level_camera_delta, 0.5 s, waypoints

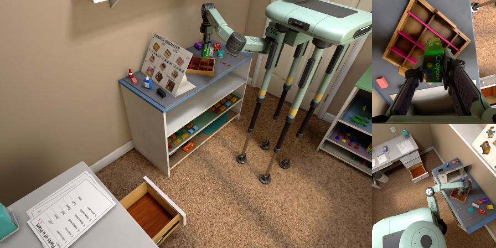R 149 745 1610, 1 100 0, 45 -1 -89, 26. Base. Camera 1695, 0 69 72, 100 -1 0

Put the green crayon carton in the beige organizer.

R426558449501567501491 B500500500
